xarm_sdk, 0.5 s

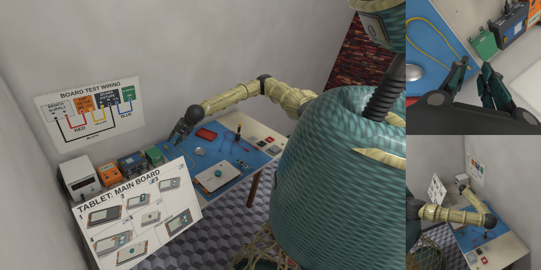R 672 -356 160, 52 -11 -85, 85 5 52, 29. Base. Camera 327 486 853, 18 -79 -59, -97 -25 4
arm.set_servo_cartesian([671.9, -355.5, 160.5, 148.5, 6.8, 89.5])
arm.set_gripper_position(221)
base.move(0.0, 0.0, 0.0)

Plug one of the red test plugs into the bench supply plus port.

arm.set_servo_cartesian([594.9, -449.7, 191.2, 149.4, -2.7, 62.1])
